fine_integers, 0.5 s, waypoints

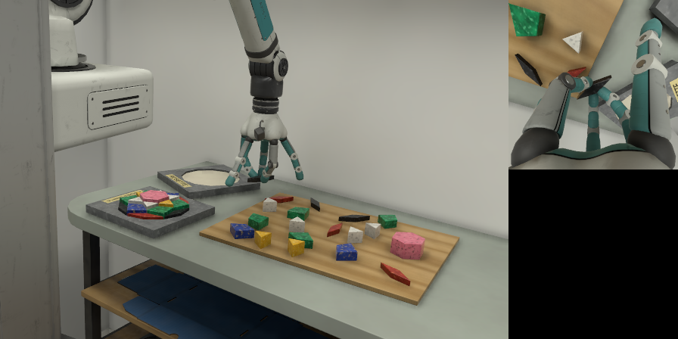R 652 -81 70, 0 0 -100, 61 79 0, 15, tips 0 -16 146, 97 -32 142, 9 12 146, -9 13 146, -89 -29 145. Base. Camera -445 -509 416, 89 36 -27, 39 -92 7
65212,-8137,6986,10180,29717,-69,1501,0,-1553,14634,9691,-3161,14198,890,1230,14602,-884,1309,14603,-8926,-2890,14548,0,0,0

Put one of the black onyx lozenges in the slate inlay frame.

66068,3622,6424,14945,27680,-70,5,0,-309,13968,10041,-3249,13948,434,420,14108,-483,211,14102,-8955,-2887,14519,-30,-21,0
